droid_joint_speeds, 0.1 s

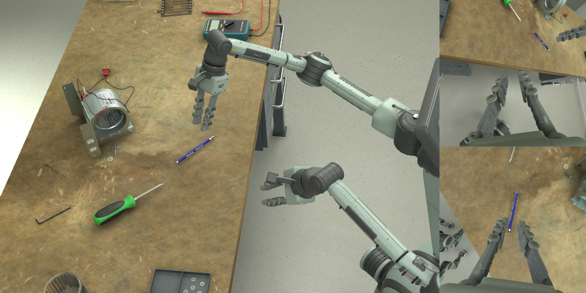R joints 93 86 -54 78 -93 106 -13, 472 -628 994, 38 3 -92, 8 -100 0, 24. L joints 104 0 -74 82 -86 65 62, 501 -290 1017, 18 -66 -73, -47 -71 52, 24. Torso joints 241. Camera 1144 636 2452, -33 -59 -74, -81 58 -10

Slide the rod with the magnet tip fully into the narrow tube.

done
